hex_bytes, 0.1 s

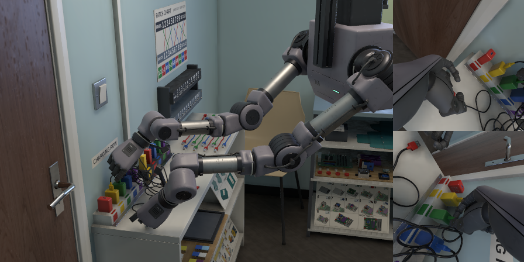R -283 681 1459, -51 79 34, -43 10 -90, 0, tips 20 38 125, 21 54 121, 5 34 76, -11 32 67, -26 33 61. L -177 733 1317, -19 52 83, 72 -50 48, 13, tips 15 -27 108, 23 -66 110, 5 -44 74, -11 -40 66, -27 -38 59. Base. Camera 785, -1 34 94, 100 3 0

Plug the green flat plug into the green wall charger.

800800800800800800FFF7CC57E8FC8289888A9800800800800800800800800800800800800800800800DCF800800800800800800800800800800800800800800800800800800
